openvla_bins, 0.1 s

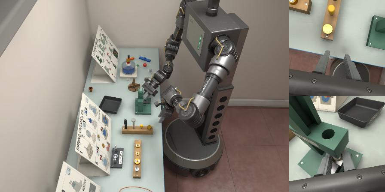R -23 25 1895, -64 77 3, -63 -56 54, 24. L 102 143 1711, -36 66 66, 1 -70 71, 36. Base. Camera 1404, 1 -71 -71

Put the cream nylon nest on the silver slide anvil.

128 128 128 128 128 128 85 128 128 128 128 128 128 82 128 128 128
